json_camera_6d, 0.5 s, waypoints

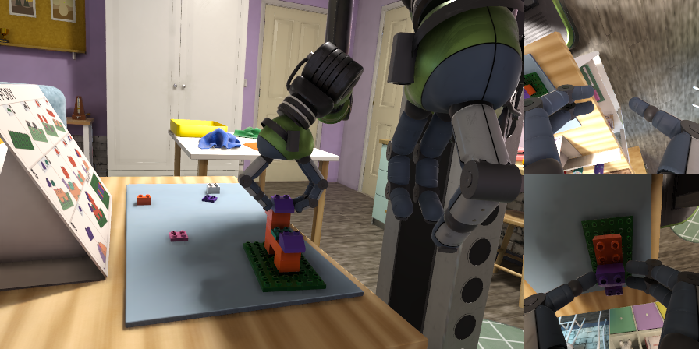R 33 59 604, -4 99 15, 97 1 23, 34, tips 0 -26 128, 12 25 129, -12 26 130. L 118 42 262, -8 98 20, -10 19 -98, 43, tips 0 31 129, 12 -30 131, -12 -30 130. Base. Camera 278, 7 -98 -21
{"right": {"position": [0.033, 0.059, 0.604], "rotation": [-0.229, -0.155, 0.961, 0.972, 0.007, 0.233], "gripper": 0.034, "thumb": [0.000, -0.026, 0.128], "index": [0.012, 0.025, 0.129], "middle": [-0.012, 0.026, 0.130]}, "left": {"position": [0.118, 0.042, 0.262], "rotation": [0.992, 0.095, -0.085, -0.102, 0.191, -0.976], "gripper": 0.043, "thumb": [0.000, 0.031, 0.129], "index": [0.012, -0.030, 0.131], "middle": [-0.012, -0.030, 0.130]}, "base": [0.000, 0.000, 0.000]}

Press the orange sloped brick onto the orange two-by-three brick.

{"right": {"position": [0.033, 0.046, 0.602], "rotation": [-0.229, -0.155, 0.961, 0.972, 0.007, 0.233], "gripper": 0.043, "thumb": [0.000, -0.030, 0.129], "index": [0.012, 0.029, 0.130], "middle": [-0.012, 0.030, 0.130]}, "left": {"position": [0.118, 0.042, 0.262], "rotation": [0.992, 0.095, -0.085, -0.102, 0.191, -0.976], "gripper": 0.043, "thumb": [0.000, 0.031, 0.129], "index": [0.012, -0.030, 0.131], "middle": [-0.012, -0.030, 0.130]}, "base": [0.000, 0.000, 0.000]}
